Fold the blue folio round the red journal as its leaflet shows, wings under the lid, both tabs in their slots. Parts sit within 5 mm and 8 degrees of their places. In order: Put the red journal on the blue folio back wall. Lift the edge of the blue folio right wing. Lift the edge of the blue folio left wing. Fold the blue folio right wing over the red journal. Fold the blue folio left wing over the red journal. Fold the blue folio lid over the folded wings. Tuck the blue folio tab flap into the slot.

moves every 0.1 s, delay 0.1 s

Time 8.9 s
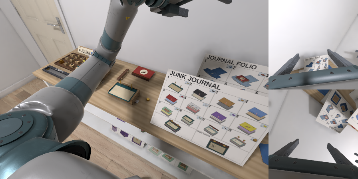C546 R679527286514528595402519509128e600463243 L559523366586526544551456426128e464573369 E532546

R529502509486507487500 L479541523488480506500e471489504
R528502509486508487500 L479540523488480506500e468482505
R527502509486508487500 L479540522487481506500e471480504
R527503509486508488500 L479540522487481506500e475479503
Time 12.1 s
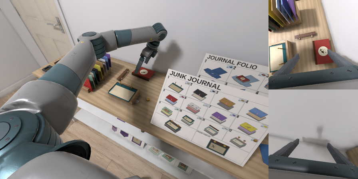C546 R746534309594534508469592475128e599523295 L513620421471594518553500585128e456557372 E532546

hold
L500497498
hold
R500499498
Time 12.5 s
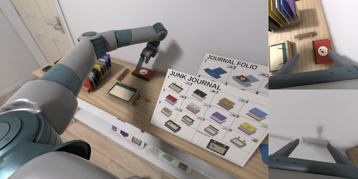C546 R746535308594534508469592475128e599523294 L513620421471594518553500585128e456557372 E532546

hold
hold
Re504509501
Re506520503
Re508529504
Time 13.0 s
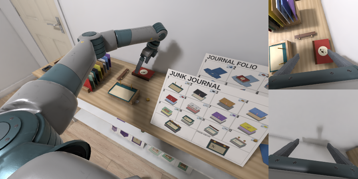C546 R746534308594534508469592476128e599523294 L513620421471594518553500585128e456557372 E532546

Re510535503
R500500498e511537502
Re513538500
Re514537498
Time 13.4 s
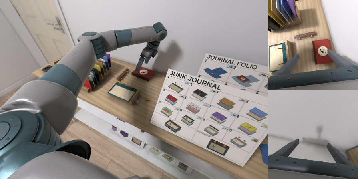C546 R746535308593535508468592475128e601533296 L513620421471594518553500585128e456557371 E532546

Re518538495
Re519537493
R500499499e520535491
Re520532489 Le505501500
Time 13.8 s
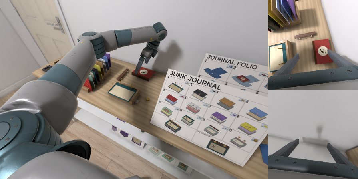C546 R746535308593535508468591475128e606546295 L513620421471594518553500585128e456557372 E532546

Re521531487
Re521530485
Re523528483
Re523527481
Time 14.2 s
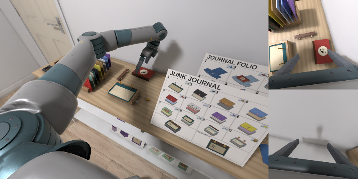C546 R746535308593535508468592475128e612556291 L513620421471594518553500585128e456557372 E532546

Re525524479
Re525522477
Re526520475
R499499498e525517475
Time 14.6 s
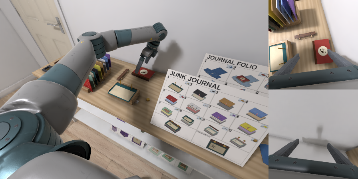C546 R746535308594535508468592475128e620565284 L513620421471594518553500585128e455557372 E532546

Re523512477
hold
hold
hold
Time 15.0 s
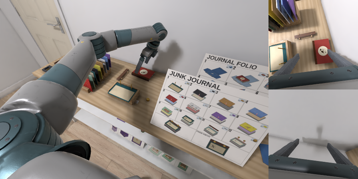C546 R746535308594535508468592475128e627570277 L513620421471594518553500585128e455557372 E532546

hold
R491500488497499495500 L500502501
R482501476494499489500 L501505504
R474503466491498484500e493563483 L502509507
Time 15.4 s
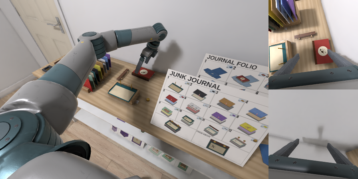C546 R745535306594532508471592473128e628572276 L514620421471594518553500585128e456557372 E532546

R471502462490498482500 L503512510
R469501460489498481500 L503514511
R469501460489498480500 L503514512
R469501459488499480500 L503514512
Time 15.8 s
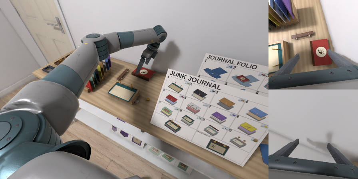C546 R735536294599512508492592462128e625594269 L515625425471594518553501585128e459558371 E532546

R469501460489499480500 L503515512
R470502460489499480500 L504515512
R470502461489498480500 L502515513
R470501460489498479500e493547435 L503514512501501500500
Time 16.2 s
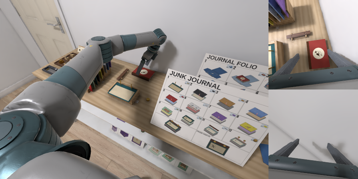C546 R724537280599490510514585450128e623615252 L516630430471594517553501585128e463561371 E532546

R470501461489498479500e491542432 L502514510
R470501461489499480500e489537429 L501513508
R469501461489499480500e488532426 L500513506
R469501460489498480500e485528425 L500512504
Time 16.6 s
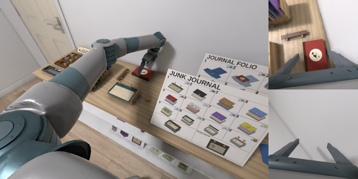C546 R714538267593468516535572440128e621631228 L517636434471594518554501584128e468564370 E532546

R469501460489498480500e485522417 L499511502
R468501460489498480500e485513409 L499510501
R468501461489498480500e483506408 L499509500
R469501463489498481500e478504423 L499509500
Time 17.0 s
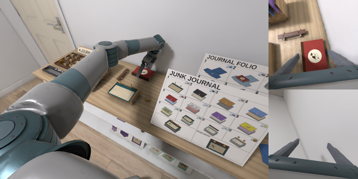C546 R703539253583449524551553432128e616639199 L517640435471594518554500584128e470566370 E532546

R473500468491499483500 L499508500
R481500479494499489500
hold
hold
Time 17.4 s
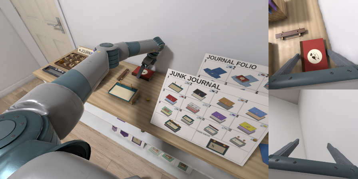C545 R695539244572438531561536429128e609640176 L517642435471594518554500584128e471567370 E532546

L499499499500500500467
hold
L498499499
hold
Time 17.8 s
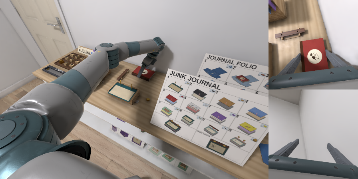C546 R695539243572438531561535429128e608640175 L517643435471594518554500584108e470567370 E532546

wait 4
R498498499 L498499499
L497499499
hold
R498498500
hold
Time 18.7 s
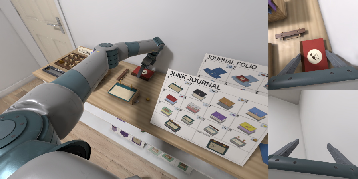C546 R695539243572438531561535429128e608640175 L516643435471594518554500584108e470567370 E532546

hold
R491502497500495498500e493500489 L498491497
R482506495500490496500e485500476 L497483495
R473510492500484495500 L495472491
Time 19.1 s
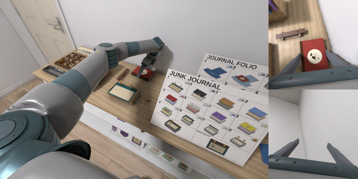C546 R694539243571438532562535430128e607640174 L516642435471594518554500584108e469567370 E532546

R468512490500481494500 L494465487500501499500
R466513491500479494500 L494461481500502500500
R466514492500479494500 L496460477500504500500
R466514493499479494500e468513498 L497459473499505500500
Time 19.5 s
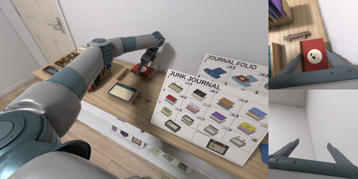C545 R684544241559434546577530445128e597642164 L515632431471594519555500584108e463562372 E532546

R465516493499479494500e470513504 L497459471499505500500
R462519496498479493500e472513507 L496458470499505500500
R459522501497480492500e474513512 L497459470499506500500e484474501
R456527509494482490500e476513515 L497458470499506500500e485464500
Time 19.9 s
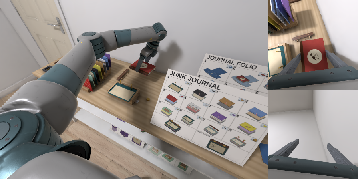C545 R672549239541431560591524466128e586646163 L514618422473594521560499580108e454556372 E532546

R454531517492484489500e479510512 L497458470499506500500e487457499
R454534522491485489500e483506505 L497458469499505500500e489454497
R453535523491486488500e487502498 L497459469499505500500e490452495
R453535523490486488500e490500495 L497459469499506500500e491454493
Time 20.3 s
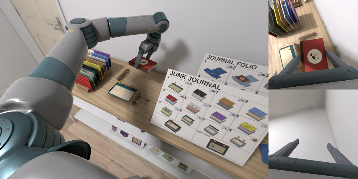C546 R657560244519433572598511484128e577650167 L513603412474594523566499575108e448542372 E532546

R453535523490486488500e494498493 L497458470499506500500e492457492
R453535524490485488500e498497491 L497458469499506500500e493460491
R454535524490485488500 L497458469500506501500e494459489
R454535524490485488500 L497459469500506501500e494459488
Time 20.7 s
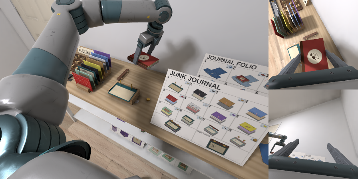C545 R640573252497440580600496501128e573650165 L512589401476594525571500570108e444527369 E532546

R454535523489486488500 L498458470500505500500e495458486
R453535523489486488500 L498458470499505500500e495460485
R453535523489486488500 L497458470499506500500e495464485
R453536523490486488500 L497459470499506500500e495463483
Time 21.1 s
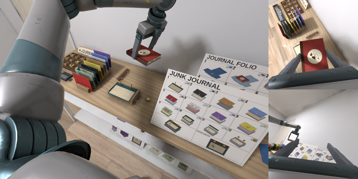C545 R624585260475452584597483519128e574649162 L511575391478594527576500565108e442512365 E532546

R454535522490486488500 L497460470500506500500e495465482
R457533521491487489500 L498463472500505500500e496471484
R463529518491488491500 L497468476500504500500e497475486
R475519512494492494500 L498479485e499482490
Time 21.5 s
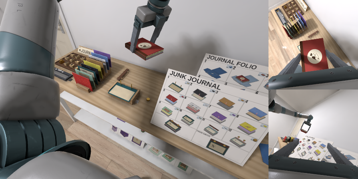C545 R608598269456467583589474537128e577648160 L511561381480594528580500559108e439500359 E532546

L498489493
R496502501
hold
hold
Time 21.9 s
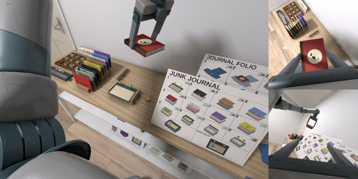C545 R602603272448473581585471545128e579647160 L510557377480594528582500558108e439495356 E532546

B500500498
B501499492
B503498484
L501499499 B505497475
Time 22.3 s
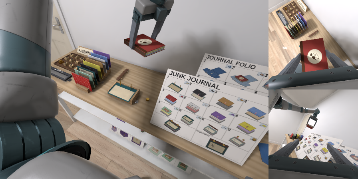C545 R602603272448474581585471545128e580647160 L510557377480594528581500558108e439495356 E532546

B506496467
B507495459
B508494451
B509494443
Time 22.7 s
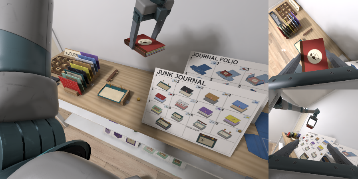C545 R602603272448474581585471545128e580647160 L511557377480594528581500558108e439496356 E532546

B510493437
B511492432
B512491428
B513491423
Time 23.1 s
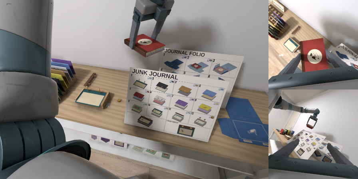C545 R602603272448474581585471545128e580647160 L511557377480594528581500558108e439495356 E532546

B514490420
B514490417
B513490416
B513490416
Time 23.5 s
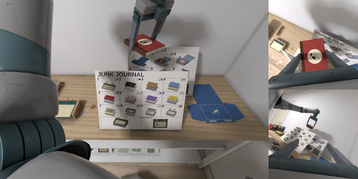C546 R602603272448474581585471545128e579647160 L510557377480594528581500558108e439495356 E532546

B514490417
B514490418
B513490420
B512491424
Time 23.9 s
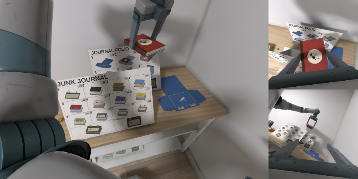C545 R602603272448474581585471545128e579647160 L510557377480594528581500558108e439495356 E532546

B512492428
B511492433
B510492439
B509493446
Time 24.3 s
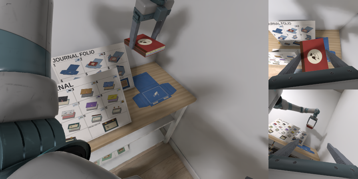C545 R602603272448474581585471545128e579647160 L510557377480594528581500558108e439495356 E532546

B508495453
B507496460
R498499500 B505497468
B504497477
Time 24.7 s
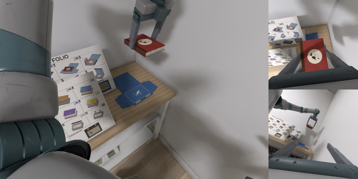C545 R602603272448473581585471545128e579647160 L510557377480594528581500558108e438495356 E532546

B503498485
hold
hold
hold
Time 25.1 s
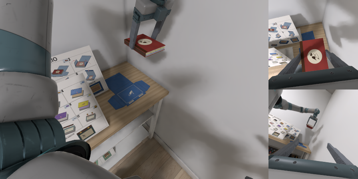C545 R602603272448473581585471544128e579647160 L510557377480594528581500558108e438495356 E532546

hold
hold
hold
R490502513496500499500 L497511500500506500500
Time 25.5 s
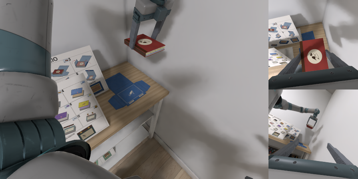C545 R602603272448473581585471545128e579647160 L510557377480594528581500558108e439495356 E532546

R479505528492500498500 L495524501500513500500
R470508541489499497500 L492536503500518500500
R467509546488499496500 L492540504500521500500
R466510548487499496500 L492542503500522500500
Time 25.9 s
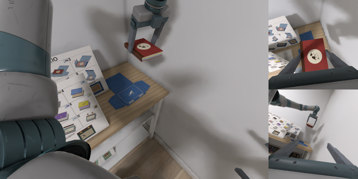C545 R597605280448480583584473547128e582647162 L509564378484594531588500548108e435500358 E532546

R465510548486500495500 L492541502500522500500
R465510548486500495500 L492541502500522500500e477526506
R465510548486500495500 L492540502500522500500e477527505
R466510549486499496500 L493540502500522499500e477526503
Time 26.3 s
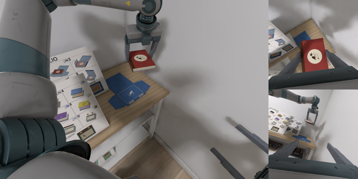C545 R585608297446496584582477552128e590647170 L507579379492594534597500522108e427510361 E532546

R466510549485499496500e519505557 L493539502499522499500
R466510549485499496500e512505564 L493539503499522500500
R465510549485500495500e505504569 L492539503500522500500
R466510549486500495500e501502572 L492539503500522500500
